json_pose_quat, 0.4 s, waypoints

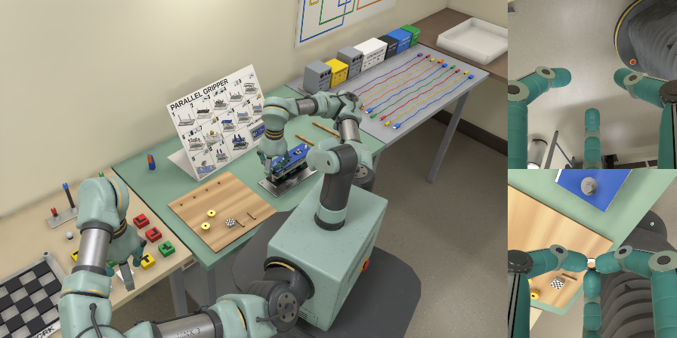R 345 -298 142, 0 1 -100, -97 25 0, 10, tips 0 -14 132, 10 6 132, -11 6 132. L 353 321 299, 0 0 -100, 0 -100 0, 50, tips 0 33 147, 29 -16 147, -29 -17 146. Base. Camera -174 647 1130, 39 -63 -67, -84 -55 3
{"right": {"position": [0.345, -0.298, 0.142], "rotation": [0.003, -0.611, 0.791, 0.004], "gripper": 0.010, "thumb": [0.000, -0.014, 0.132], "index": [0.010, 0.006, 0.132], "middle": [-0.011, 0.006, 0.132]}, "left": {"position": [0.353, 0.321, 0.299], "rotation": [0.000, 1.000, 0.001, -0.001], "gripper": 0.050, "thumb": [0.000, 0.033, 0.147], "index": [0.029, -0.016, 0.147], "middle": [-0.029, -0.017, 0.146]}, "base": [0.000, 0.000, 0.000]}

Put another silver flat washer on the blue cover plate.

{"right": {"position": [0.328, -0.468, 0.142], "rotation": [0.001, -0.615, 0.788, 0.001], "gripper": 0.000, "thumb": [0.000, -0.011, 0.131], "index": [0.006, 0.004, 0.129], "middle": [-0.006, 0.003, 0.129]}, "left": {"rotation": [0.000, 1.000, 0.000, -0.001], "gripper": 0.051}}
